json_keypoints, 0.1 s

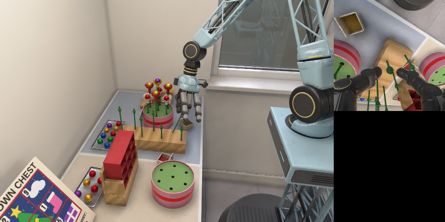R 553 -128 169, 14 27 -95, -44 88 18, 30, tips 0 -28 176, 30 124 157, 0 26 178, -30 124 157. Base. Camera 473 820 786, 13 -83 -54, -99 -16 0
{"arm": {"points": [535.3, -159.6, 283.4, 563.6, -149.8, 164.5, 541.7, -105.5, 173.6], "thumb": [0.0, -28.0, 175.6], "index": [30.3, 124.5, 156.7], "middle": [0.0, 25.5, 177.9], "ring": [-30.3, 124.4, 157.4]}, "base": [0.0, 0.0, 0.000]}

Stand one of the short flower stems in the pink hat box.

{"arm": {"points": [533.7, -157.4, 272.6, 562.1, -148.0, 153.7, 540.3, -103.9, 162.5], "thumb": [0.0, -27.8, 175.6], "index": [30.3, 125.2, 156.7], "middle": [0.0, 25.4, 178.0], "ring": [-30.3, 124.6, 157.3]}, "base": [0.1, 0.0, 0.000]}
